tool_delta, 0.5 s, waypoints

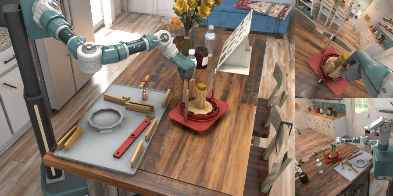R 169 711 1203, 8 100 0, 92 -8 -39, 0, tips 16 35 124, 16 55 126, 7 45 63, -10 43 56, -22 42 51. Base. Camera 904, -1 56 83, 100 2 0

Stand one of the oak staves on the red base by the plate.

R499499511t502512496i502488496r499500501l500500500 B500500500
